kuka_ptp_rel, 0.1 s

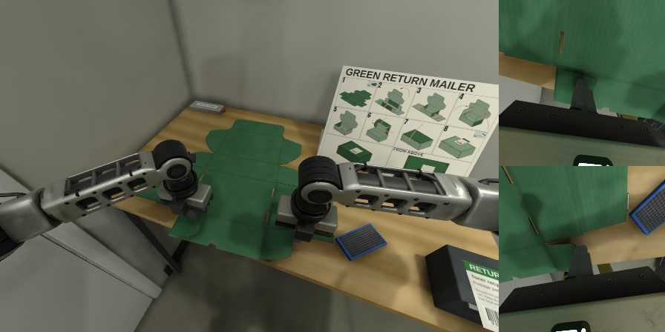R joints 59 37 -84 121 63 -92 96, 320 -109 893, 0 -2 -100, -24 -97 2, 0. L joints 47 39 -67 109 58 -94 48, 382 151 872, 0 0 -100, -23 -97 -1, 0. Torso joints 476. Base. Head 1 47. Camera 118 0 1349, 68 1 -73, 2 -100 0

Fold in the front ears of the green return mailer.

R: PTP_REL {A1 0.93, A2 -2.91, A3 0.68, A4 -1.34, A5 1.02, A6 -1.46, A7 1.16}
L: PTP_REL {A1 0.02, A2 -0.03, A3 0.00, A4 -0.06, A5 0.01, A6 -0.01, A7 -0.02}
